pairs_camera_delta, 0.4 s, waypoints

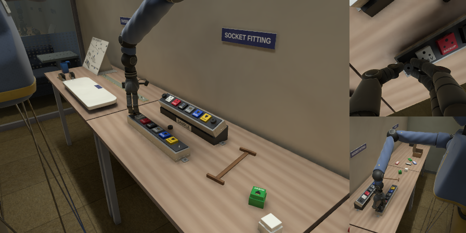R -209 -35 1349, 4 90 43, 1 43 -90, 13, tips 0 -20 176, 15 15 178, -15 17 178. Base. Camera 1396, -4 -90 -43

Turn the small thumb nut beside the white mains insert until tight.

position x=+2 y=+1 z=-3 rotation rx=+2.1 ry=+42.5 rz=+20.1 grip=-13 thumb thumb_x=+0 thumb_y=+21 thumb_z=-9 index index_x=+0 index_y=-14 index_z=-6 middle middle_x=+0 middle_y=-14 middle_z=-6 | base forward=+0 left=+0 turn_left=+0.0
